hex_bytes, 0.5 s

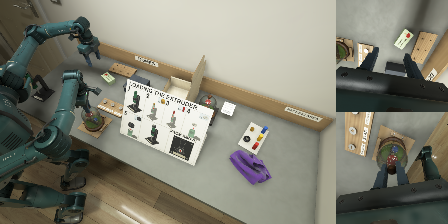R -390 796 613, -2 100 0, 14 0 -99, 20. L -404 738 901, 0 100 0, 45 0 89, 60. Base. Camera 939, 0 80 60, 100 0 0

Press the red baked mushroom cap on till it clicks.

8037FE84C800800800FFF800800800800800800743800800800
